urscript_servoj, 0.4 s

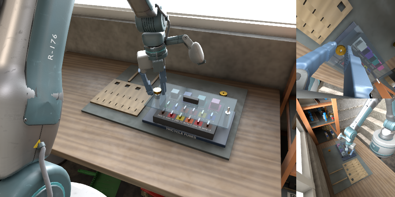R joints -4 32 106 -9 40 161, 575 15 96, 5 -9 -99, 49 -86 11, 26. Torso joints 144. Base. Camera -29 -254 559, 71 37 -60, 44 -90 -4
servoj([-0.0713, 0.5542, 1.8458, -0.1507, 0.6959, 2.8086])
rq_move(181)
set_torso([0.144])
set_base([0.000, 0.000, 0.0000])

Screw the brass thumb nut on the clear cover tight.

servoj([-0.0742, 0.5532, 1.8489, -0.1623, 0.6911, 2.8202])
rq_move(138)
